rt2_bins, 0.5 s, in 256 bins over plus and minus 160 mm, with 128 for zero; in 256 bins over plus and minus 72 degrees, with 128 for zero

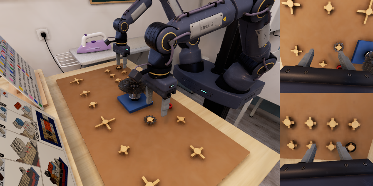R 474 -341 88, 7 1 -100, 12 -99 -1, 56. L 605 154 152, 0 0 -100, 0 -100 0, 67. Base. Camera 879 460 482, -46 -68 -56, -83 56 0

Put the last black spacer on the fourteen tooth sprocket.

0 109 61 104 125 135 117 125 128 128 128 128 128 128 100 128 128 128
